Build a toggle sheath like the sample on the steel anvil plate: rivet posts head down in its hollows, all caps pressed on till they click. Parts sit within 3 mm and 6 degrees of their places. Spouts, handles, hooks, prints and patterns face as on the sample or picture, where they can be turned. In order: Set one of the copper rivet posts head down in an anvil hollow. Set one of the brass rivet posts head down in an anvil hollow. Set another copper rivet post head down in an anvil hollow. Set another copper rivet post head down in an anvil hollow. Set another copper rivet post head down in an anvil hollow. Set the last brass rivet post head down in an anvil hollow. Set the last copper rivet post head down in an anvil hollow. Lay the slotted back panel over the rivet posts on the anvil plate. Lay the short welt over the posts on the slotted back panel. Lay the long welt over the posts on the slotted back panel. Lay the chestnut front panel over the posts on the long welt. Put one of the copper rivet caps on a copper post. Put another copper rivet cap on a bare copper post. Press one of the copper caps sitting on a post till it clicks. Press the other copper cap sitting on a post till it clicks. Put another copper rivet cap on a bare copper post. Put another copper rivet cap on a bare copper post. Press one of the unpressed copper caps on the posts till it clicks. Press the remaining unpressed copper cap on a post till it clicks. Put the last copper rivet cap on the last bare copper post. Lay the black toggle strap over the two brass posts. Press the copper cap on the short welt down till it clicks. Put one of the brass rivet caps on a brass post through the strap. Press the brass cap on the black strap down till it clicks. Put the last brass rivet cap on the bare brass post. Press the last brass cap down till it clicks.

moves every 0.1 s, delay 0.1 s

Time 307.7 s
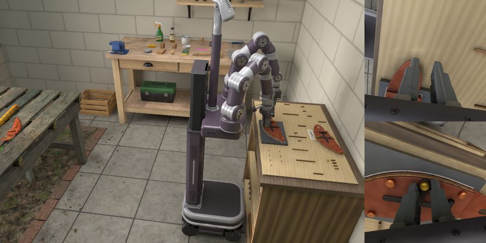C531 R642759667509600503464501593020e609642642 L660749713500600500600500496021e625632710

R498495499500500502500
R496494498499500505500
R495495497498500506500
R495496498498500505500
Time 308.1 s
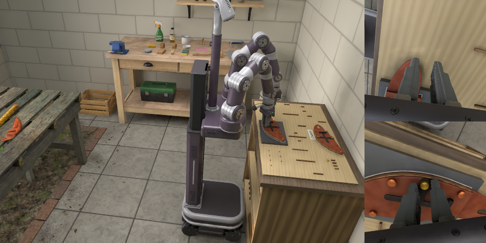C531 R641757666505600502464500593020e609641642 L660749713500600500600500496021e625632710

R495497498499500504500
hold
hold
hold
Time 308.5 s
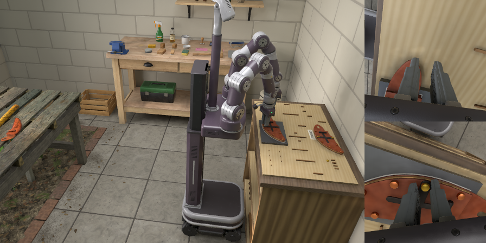C531 R640756666500600501464499593020e609641641 L660749713500600500600500496021e625632710

R499499500500500500480
hold
hold
hold
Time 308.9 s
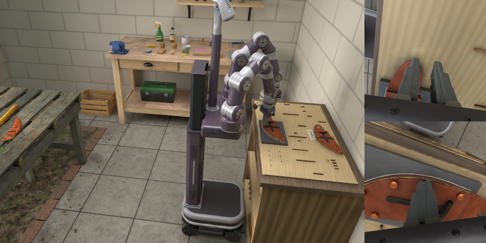C531 R640756666500600501464499593000e609641642 L660749713500600500600500496021e625632710

R500500499
R500502499
R499504499
R499506500
R499508500
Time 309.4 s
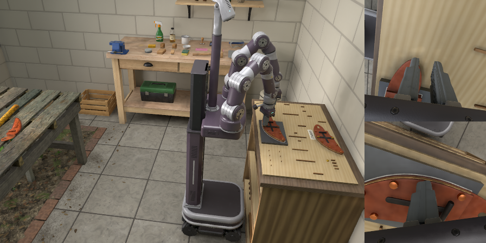C531 R640757666500600501464499593000e610641642 L660749713500600500600500496021e625632710

R499511499
R498513499
R499514499
hold
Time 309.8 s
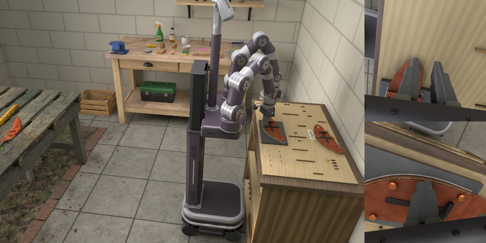C531 R640758666501600501464499593000e610642642 L659749712501600500600499496021e625632710

hold
R499512499
R499509499
R499502499
R500495497
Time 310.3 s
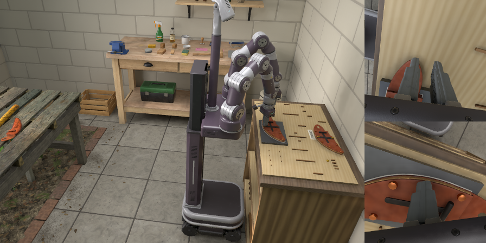C531 R640758666501600501464499593000e610642642 L659749712500600500600500496021e625632710

R505489491500501499500
R512485484499503498522
R522489473499505497500
R531496464499506495500
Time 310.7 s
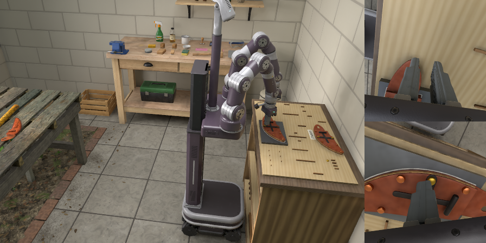C531 R643754663502600500465500594006e609639639 L660749713500600500600500496021e625632710

R537500458500508494500
R539502455499509494500
R539503454499509493500
R539503454499508493500
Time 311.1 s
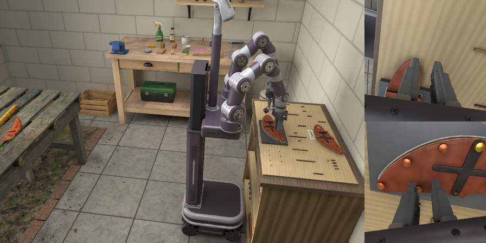C531 R657753646508600500476502597022e615640631 L660749713500600500600500496021e625632710

R540502453499508493500
R539502453500509493500
R540502454500509493500
R540502454500508493500
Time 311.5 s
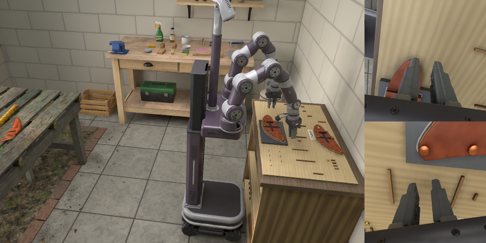C531 R672755630516599499486504599022e622643622 L660749713500600500600500496021e625632710

R539502454500508493500
R539502454500509493500
R540501454500509493500
R539502454501508493500
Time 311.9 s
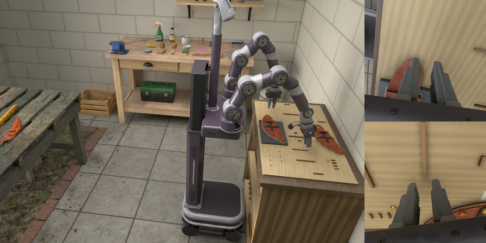C531 R691756608525597497501503600022e630649612 L660749712500600500600500496021e625632710

R536502458501507493500
R531501464501507494500
R523500474500505495500
R514500484500503496500
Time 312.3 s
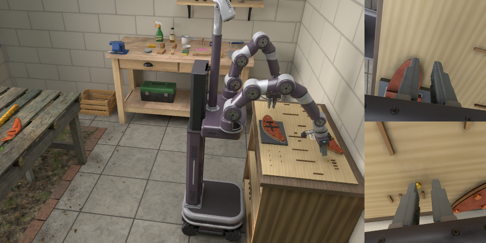C531 R707757591533594496512500599022e637657603 L660749712500600500600500496021e625632710

R506499493
R501499498
hold
hold
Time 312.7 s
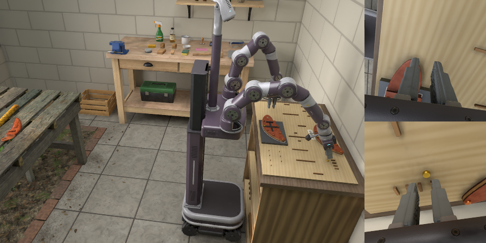C531 R711758586536593495514499599022e638659601 L660749712500600500600500496021e625632710

R500502501
R501505502500501500500
R504509502
R505512502
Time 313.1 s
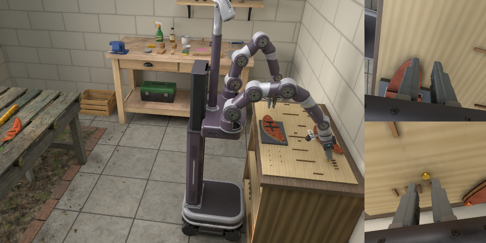C531 R711759587535593495515500599022e639660601 L660749712500600500600500496021e625632710

R504514501
R504511500
R502506499
R500503499
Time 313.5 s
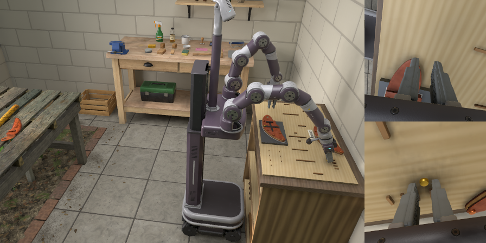C531 R714765587535593495515500599022e641665601 L660749712500600500600500496021e625632710

R500500500
hold
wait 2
R499499500500500500478
hold
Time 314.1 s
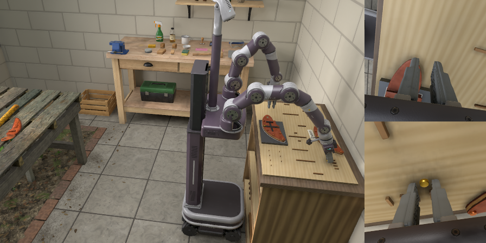C531 R714765587535593495515500599022e642665601 L660749712500600500600500496021e625632710

hold
hold
R499498500
R499494500
R499487500
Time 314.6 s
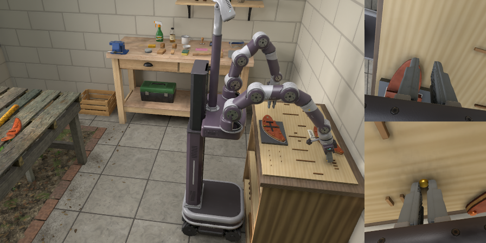C531 R714765587535593495515500599013e642665601 L660749712500600500600500496021e625632710

R499479500
R496476504
R491476511500501500500
R485481521
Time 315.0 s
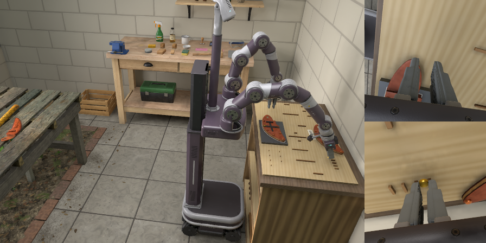C531 R713758587536593495515500599013e639660602 L660749712500600500600500496021e625632710

R478488532500502500500
R472494541500503501500
R468498547500503501500
R466500549500503501500
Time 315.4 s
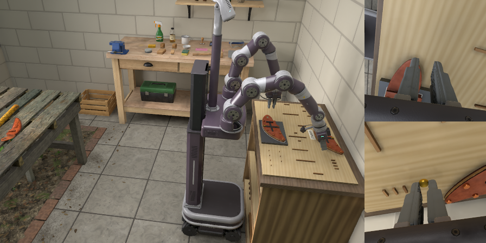C531 R705752600536593493518500598013e633651609 L660749712500600500600500496021e625632710

R466500549501503500500
R466500549501503500500
R466500550501503501500
R466500550500503501500
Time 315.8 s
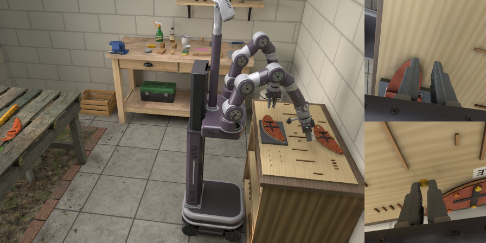C531 R691752620536593492523500597013e624646620 L660749713500600500600500496021e625632710

R465501550500503501500
R465501549501503500500
R465500549501503500500
R467500547501503501500
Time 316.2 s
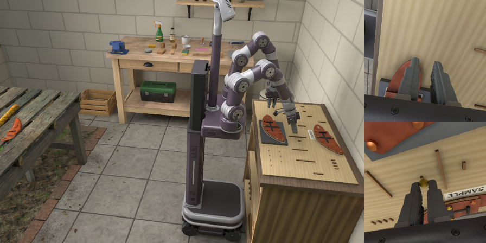C531 R677752641535593489527501596013e614646630 L660749713500600500600500496021e625632710

R470500543501503501500
R476500534
R484500523501501501500
R491500512501501501500
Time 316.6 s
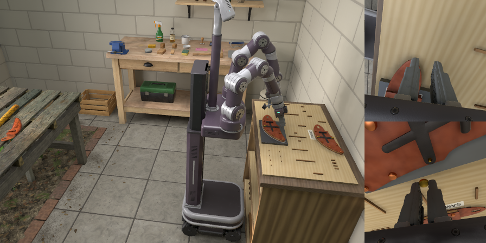C531 R665752659535593488531501595013e607646638 L660749713500600500600500496021e625632710

R496500504
hold
hold
R499502500
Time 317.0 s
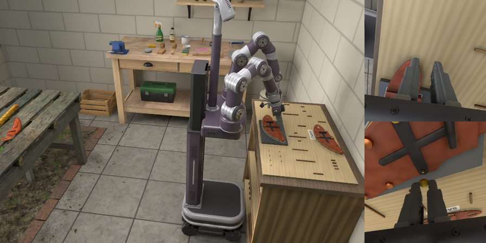C531 R663752662534593489532500595013e607646640 L660749713500600500600500496021e625632710

R499505500
R499509500
R499511499
R499510499
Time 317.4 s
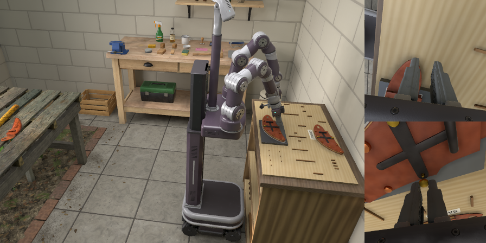C531 R663755662534594488532500595013e608648640 L660749713500600500600500496021e625632710

R499507499
R499504500
R499502499
R499502499
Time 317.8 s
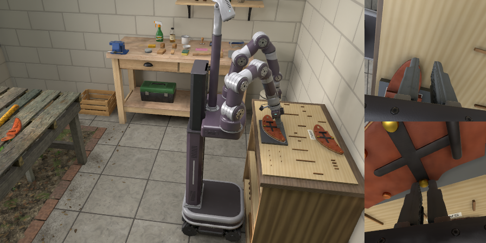C531 R663758662534593489532500595013e609650641 L660749713500600500600500496021e625632710

hold
hold
hold
R499502499500500500510
R499502499500500500507
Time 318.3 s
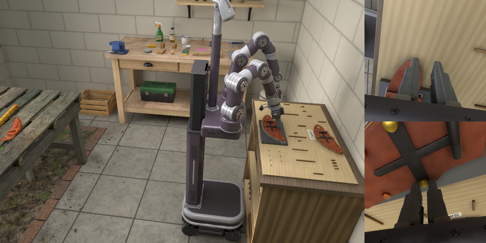C531 R663758662534593489532500595013e609650641 L660749713500600500600500496021e625632710

hold
hold
R499498499500500501500
R498496499501500503500
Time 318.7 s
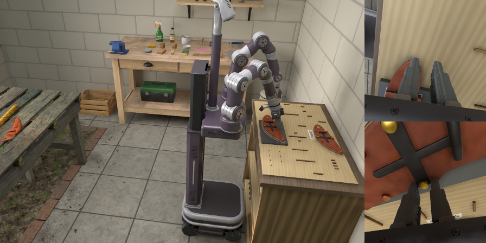C531 R663759662534593489532500595020e609651641 L660749713500600500600500496021e625632710

R496495499503500509500
R494496500506500519500
R494497501508500523500
R495498502508500519500
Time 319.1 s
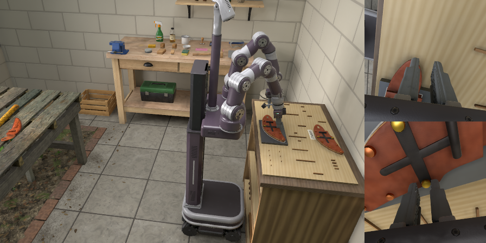C531 R661757662515599494532501595020e613648641 L660749713500600500600500496021e625632710

R496499502505500512480
R497499501
R498499500501500502500
hold
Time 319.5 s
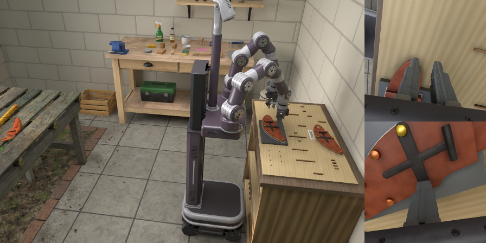C531 R660757663501600500532500595000e619648640 L660749713500600500600500496021e625632710

hold
R500501499
R499503499
R499506500
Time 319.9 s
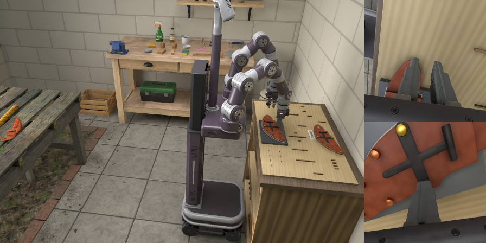C531 R660757663500600500532500595000e619648639 L660749713500600500600500496021e625632710

R498508500
R498511499
R498513499
R498514499
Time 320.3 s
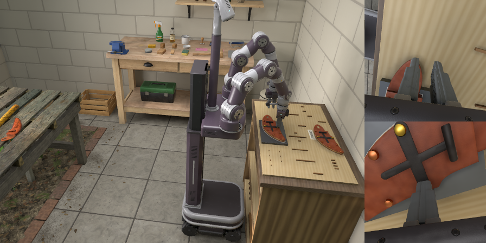C531 R660758663501600501532499595000e620649640 L659749713500600500600500496021e625632710

hold
R498514499
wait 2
R498512499 L501500500500500500540
R498509499 L501500500500500500540
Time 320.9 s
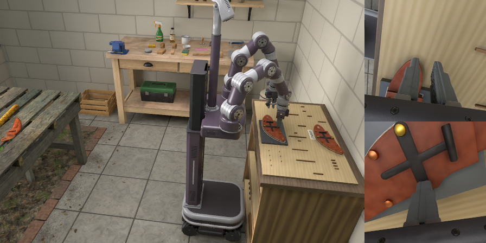C531 R661758663501600501532499595000e620649640 L659749712501600500600499496021e625632710

R498503499 L501500500500499500540
R498496497 L501499500500500500533
R497489490
R496483481500500499540 L499498499500500500500
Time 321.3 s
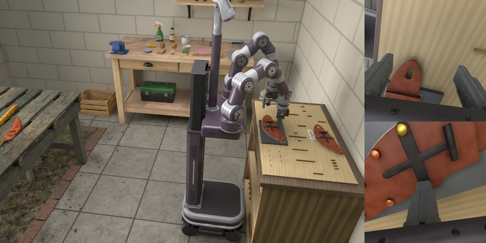C531 R660757662500600500532500595000e619648639 L660749713500600500600500496094e625632710

R494486467500500499540
R492491455500500500540 L498499499
R491495447500500500540
R491498444499500500540
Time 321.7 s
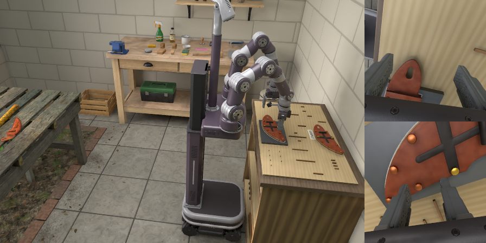C531 R658752650501600501532499595046e615643631 L660749713500600500600500496094e625632710

R490498442499500500519
R490498441
R490498441
R491498442
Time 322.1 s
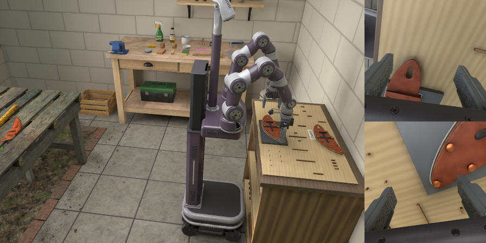C531 R654751623501600502532498595094e611639619 L660749713500600500600500496094e625632710

R491498447498500501500
R492498454
R494499466
R496499478
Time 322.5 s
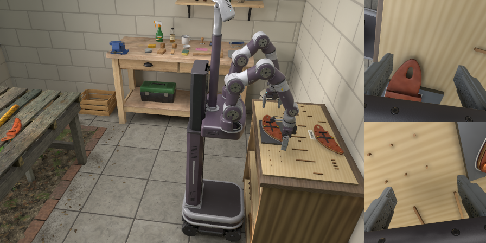C531 R651750602500600502532499595094e609638610 L660749712500600500600500496094e625632710

R498499490
hold
hold
hold
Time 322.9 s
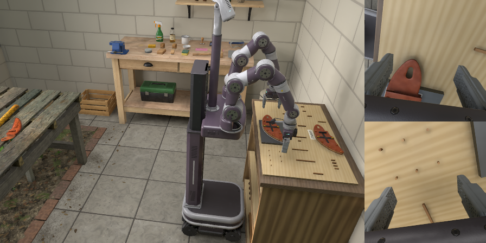C531 R651750599500600501532499595094e609638607 L660749712500600500600500496094e625632710

hold
hold
hold
hold
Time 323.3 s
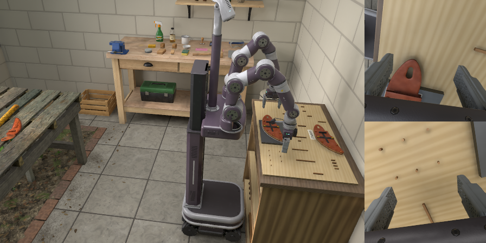C531 R651750599500600500532500595094e609638608 L660749712500600500600500496094e625632710

hold
hold
hold
